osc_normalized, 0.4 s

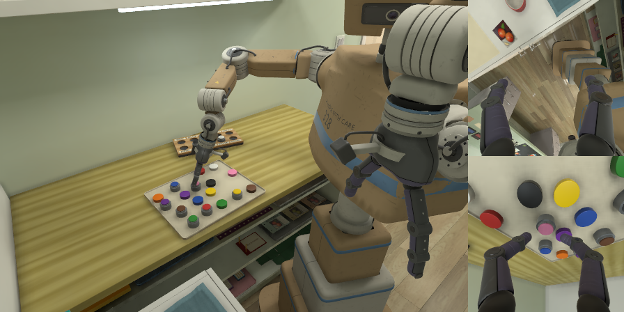R 476 -263 56, 34 -6 -94, 19 98 0, 48, tips 0 -33 146, 0 32 147. L 225 342 369, 0 0 -100, 0 -100 0, 126, tips 0 75 146, 0 -74 147. Base. Camera 465 595 661, -13 -84 -52, -98 17 -3

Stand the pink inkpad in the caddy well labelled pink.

[-0.001, -0.003, -0.058, 0.000, 0.000, 0.000, 0.23, 0.000, 0.000, 0.000, 0.000, 0.000, 0.000, 0.000, -0.002, 0.001, 0.000, 0.000, 0.000, -1.00, 0.000, 0.000, 0.000, 0.000, 0.000, 0.000, 0.000, 0.000, 0.000]
